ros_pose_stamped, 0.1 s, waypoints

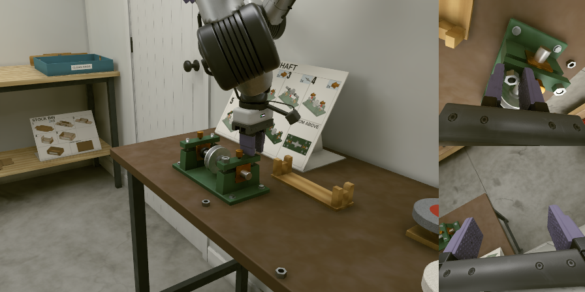R 593 -162 455, 25 72 -64, 94 -34 -1, 94. L 26 5 107, 0 0 -100, -21 98 0, 24. Base. Camera -651 594 437, 76 -55 -34, -58 -81 2
right_pose: {position: {x: 0.5928, y: -0.1619, z: 0.4547}, orientation: {x: -0.742, y: -0.520, z: -0.343, w: 0.247}}
right_gripper: {position: 0.0940}
left_pose: {position: {x: 0.0264, y: 0.0052, z: 0.1073}, orientation: {x: 0.105, y: -0.994, z: 0.000, w: 0.002}}
left_gripper: {position: 0.0241}
base: {forward: 0.0000, left: 0.0000, turn_left: 0.000}

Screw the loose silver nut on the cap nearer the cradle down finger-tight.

right_pose: {position: {x: 0.5928, y: -0.1620, z: 0.4546}, orientation: {x: -0.743, y: -0.520, z: -0.343, w: 0.247}}
left_pose: {position: {x: 0.0262, y: 0.0046, z: 0.1080}, orientation: {x: 0.350, y: -0.937, z: 0.000, w: 0.002}}
base: {forward: -0.0006, left: 0.0000, turn_left: 0.000}
